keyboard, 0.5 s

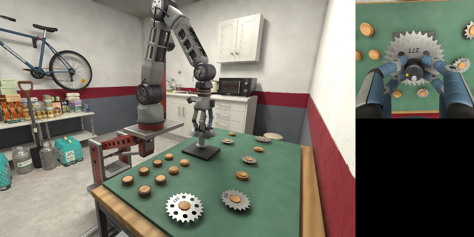R 119 223 719, 1 100 0, 61 0 79, 27, tips 18 -22 146, 18 21 146, -18 21 146, -18 -21 147. Camera 359, 0 24 97, 100 -1 0

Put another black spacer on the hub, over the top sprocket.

> f1 s1 z4 thumb 0 -3 0 index 0 4 1 middle 0 2 -1 ring 0 -3 1
